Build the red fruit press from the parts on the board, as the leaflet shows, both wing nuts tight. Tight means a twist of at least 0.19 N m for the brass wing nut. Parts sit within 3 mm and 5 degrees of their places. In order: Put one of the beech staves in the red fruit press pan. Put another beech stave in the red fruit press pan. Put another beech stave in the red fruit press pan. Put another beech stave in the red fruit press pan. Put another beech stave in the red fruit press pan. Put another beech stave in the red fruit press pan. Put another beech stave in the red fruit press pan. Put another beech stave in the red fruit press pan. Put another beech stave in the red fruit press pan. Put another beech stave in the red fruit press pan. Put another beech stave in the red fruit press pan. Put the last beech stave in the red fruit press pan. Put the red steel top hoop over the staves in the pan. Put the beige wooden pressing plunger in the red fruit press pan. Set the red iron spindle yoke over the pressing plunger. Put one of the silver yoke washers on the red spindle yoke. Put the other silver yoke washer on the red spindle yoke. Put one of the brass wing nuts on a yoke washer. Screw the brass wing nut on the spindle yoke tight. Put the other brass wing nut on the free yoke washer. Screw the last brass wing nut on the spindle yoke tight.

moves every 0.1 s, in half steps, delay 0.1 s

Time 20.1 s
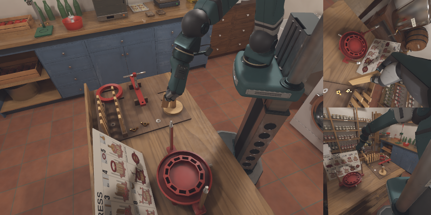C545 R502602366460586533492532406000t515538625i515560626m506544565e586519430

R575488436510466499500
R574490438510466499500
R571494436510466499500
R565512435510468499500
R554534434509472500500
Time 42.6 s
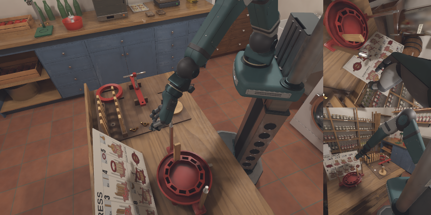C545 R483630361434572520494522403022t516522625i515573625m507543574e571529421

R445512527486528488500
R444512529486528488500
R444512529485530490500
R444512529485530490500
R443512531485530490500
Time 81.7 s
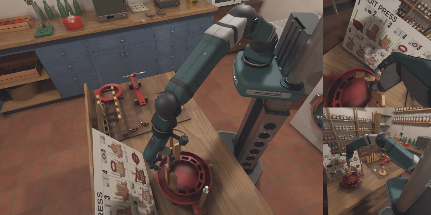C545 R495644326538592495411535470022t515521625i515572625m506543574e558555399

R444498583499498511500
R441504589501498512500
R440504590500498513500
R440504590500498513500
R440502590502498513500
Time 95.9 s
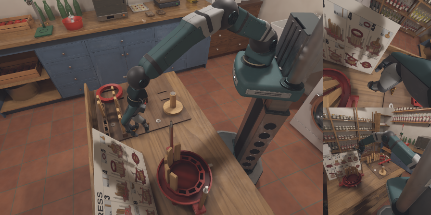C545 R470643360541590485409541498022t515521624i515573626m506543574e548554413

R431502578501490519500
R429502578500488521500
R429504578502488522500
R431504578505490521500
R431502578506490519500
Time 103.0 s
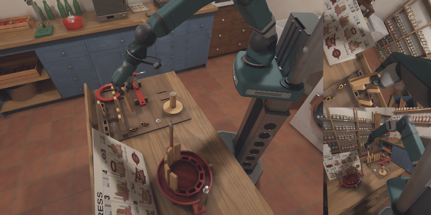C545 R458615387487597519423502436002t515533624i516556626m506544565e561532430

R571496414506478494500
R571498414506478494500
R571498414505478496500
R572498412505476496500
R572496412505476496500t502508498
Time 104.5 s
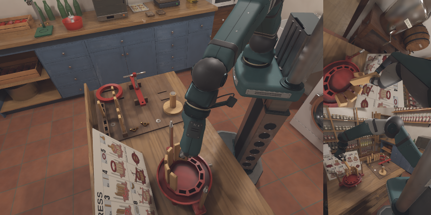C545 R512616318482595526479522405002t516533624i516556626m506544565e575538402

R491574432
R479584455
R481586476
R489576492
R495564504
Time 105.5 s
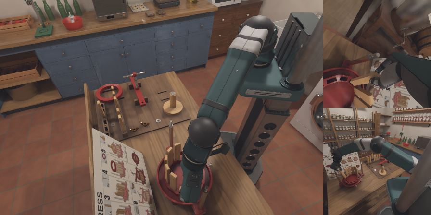C545 R510646303481595526484523404002t516533625i516556626m506544565e568560387

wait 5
R500506500500498500500
R500510500502496501500i502490496
R500512500
R500510500
R500506500
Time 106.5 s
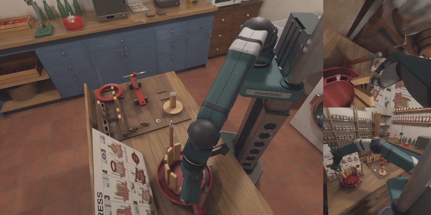C545 R510647303480594527486524404002t516533625i516555626m506544565e568561387

hold
R504500497
R508500498
hold
R503502499
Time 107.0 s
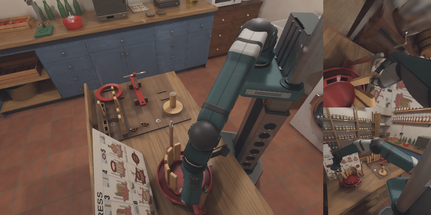C545 R511648303480594526486524404002t516533625i516555626m506544565e568561386

R502506501
R500508504
R502504513
R504500522
R503500529
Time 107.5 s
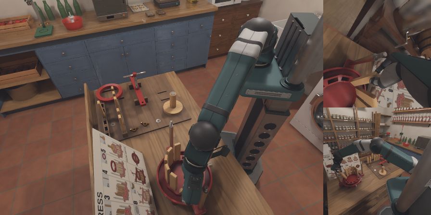C545 R511649304480594527486524404002t516533625i516555626m506544565e568561387

R498502529501498503500
R497504526t500509498i501492498
R497504523
R498504517
R497506510
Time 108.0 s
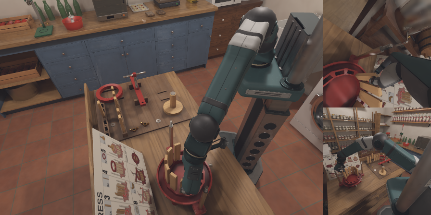C545 R511650311478594527486524404003t516532625i516555626m506544565e569555390

R498508504
R499508502
hold
hold
Rt500507498i501494498
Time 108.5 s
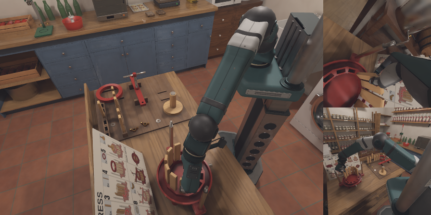C545 R511651312478594527486524404003t516532625i516555626m506544565e568555390

Rt500502499i500498499
Rt500499500i500501500
Rt500497500i500503500
Rt500495500i499505500
Rt500485499i499522499m500499503
Rt500489499i499517499m500498504
Rt500495499i500511499m500497505
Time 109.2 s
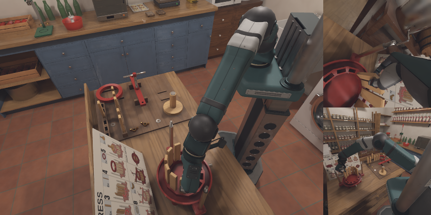C545 R511652312478594527486524404013t516525625i515562626m506544565e568555390

Rt499501500m500500506
Ri500499500m500501505
Rm500502504
Rt500501500
hold
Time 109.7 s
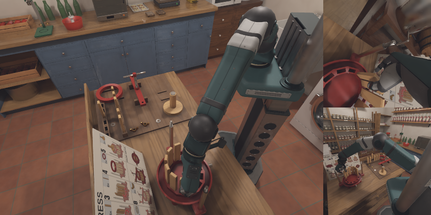C545 R511652312478594527486524404023t515520625i515573625m506543574e568555390

hold
R500472500
R498442504
R489434521500504500500
R474438540498510499500
R460442558497514501500
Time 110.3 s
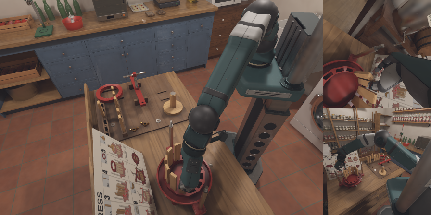C545 R510642314478594527485524404022t515521625i515573625m506544574e569550393

R452444572497516501500
R448448579497518501500
R447454583497520501500
R442468587497520501500
R438480589496522503500
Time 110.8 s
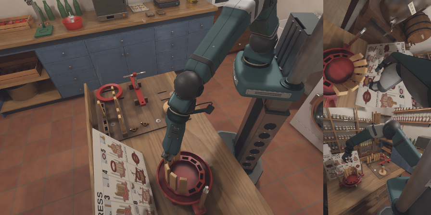C545 R498628332482595527470521407022t515521625i515573625m506544574e569539406

R437490591496522503500
R439498592496522503500
R439508592496522503500
R439516592496522503500
R439520592496522503500
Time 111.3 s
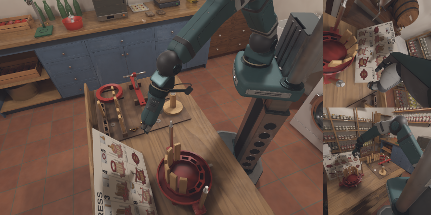C545 R482626356486595526451516414022t515521625i515573625m506544574e565534417

R439520592496522503500
R439520592496522503500
R440520590496522503500
R439520592496522503500
R441520593498520504500
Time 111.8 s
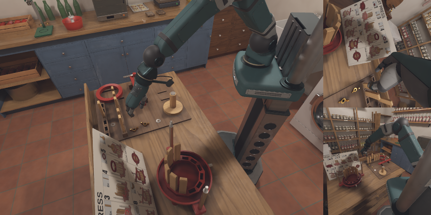C545 R466631380489596525433512426022t515521625i515573625m506544574e559536425

R441518593497520505500
R439518592497522505500
R440520590497520505500
R442522591498520504500
R442520591498520504500
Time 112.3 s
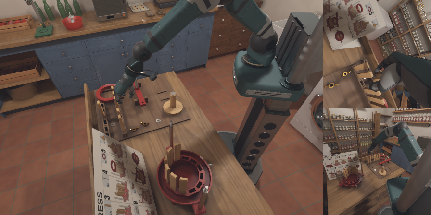C545 R450637404491597524420508440022t515521625i515573625m506544574e550541433

R442520591497520505500
R442520591497520505500
R442520591497518505500
R443518590497518505500
R446518587497516505500
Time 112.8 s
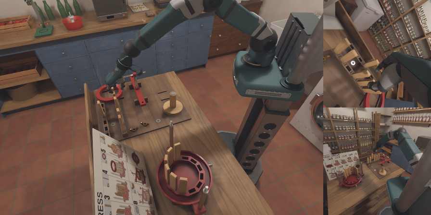C545 R435643427492597523410503456022t515521625i515573625m506544574e541550441

R454516577498514504500
R463512560498510504500
R479506534500506504500
R493502512
R501500503500500500500
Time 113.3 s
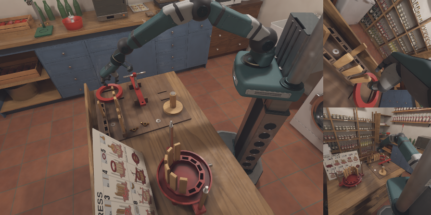C545 R424646445492597522406500467022t515521625i515573625m506544574e535559448

hold
hold
R500526500
R500548500
R498554499
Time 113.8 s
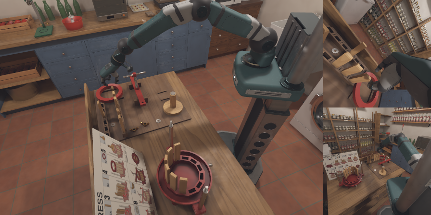C545 R424648445492597523406500467022t515521625i515573625m506544574e534560448

R500544500
R500524500
hold
R500500500
hold
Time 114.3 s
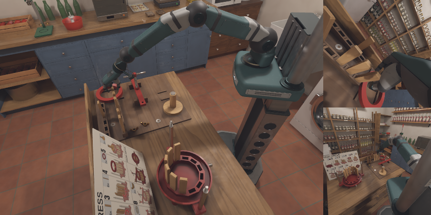C545 R424658445492597523406500467022t515521625i515573625m506544574e532565448

Rt500506500i500496500
hold
Ri500496500
Rt500505500i500495500
Rt500505500
Rt500505500i500495500
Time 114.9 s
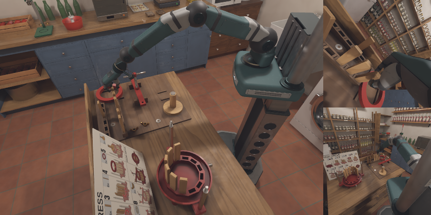C545 R424658445492597523406500467013t515528625i515567625m506544574e532565448

Rt500505500i500495500
Rt500505500i500495500
Rt500505500i500495500
Rt500505500i501495500
Rt500505500i501495500
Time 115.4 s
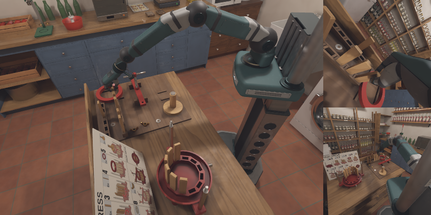C545 R424658445492597523406500467002t515535625i515561626m506544574e532565448

Rt500502499i500497499
Rt500506498i500494498m500500498
Ri501494497m500500497
Rt500509497i501493498
Rm500500497
Rt501508498m500500497
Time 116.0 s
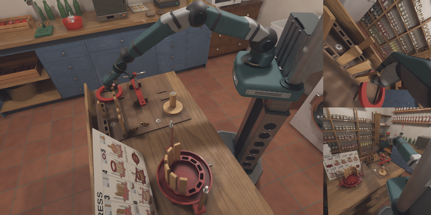C545 R424658445492597523406500467000t515536625i516559625m506544572e532565448

Rt501507498m500500497
hold
R500498500501500498500m500500497
R496492500501500485500
R496482500501500473500
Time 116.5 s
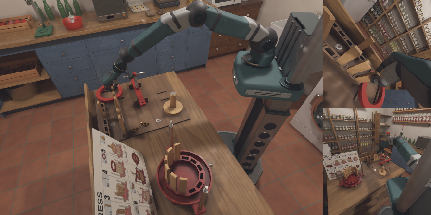C545 R424657445494597523406502467000t515537625i516559626m507544567e532565448

R497464501500500479500m500500497
R500444500
R507434499
R518436501
R543440500499502497500
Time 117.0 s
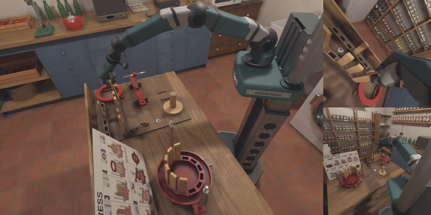C545 R424645445505597523406513467000t516537624i516559626m507544564e532566448

R568444496497504496500
R576448477491510495500
R573454457487518491500
R563464443483524486500
R554472438481528485500
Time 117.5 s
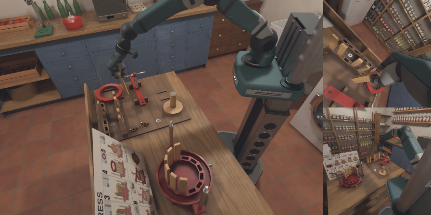C545 R442631438511598515404515475000t516537624i516559626m507544564e544545447

R548476435481528485500
R546478436483528486500
R545480433483528484500
R543480432485528485500
R545480433485530485500
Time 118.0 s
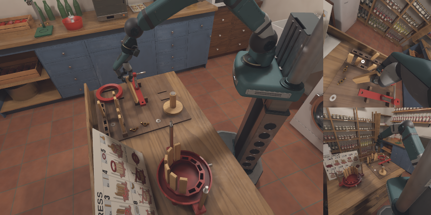C545 R455625420525597494403525498000t516537624i516559626m507544564e552537442

R546478432488530484500
R547478430489530483500
R548478428491530484500
R549478426491530484500
R549478426492530485500
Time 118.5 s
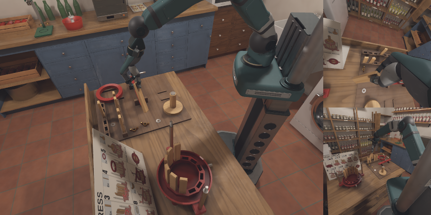C545 R468619401534590474411540521000t516537624i516559626m507544564e557533436

R551478425493530483500
R552478424495530484500
R553478422497530485500
R554480420498532483500
R558490418500532484500
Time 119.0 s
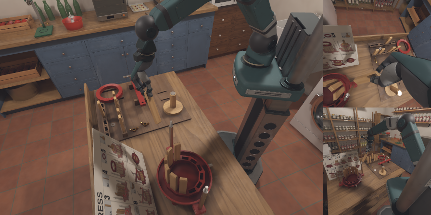C545 R482613380537584459427553543000t516537624i516559626m507544564e563531429

R560502419501530485500
R561516420504530484500
R560528423505530487500
R558540427506526489500
R558550431507524490500
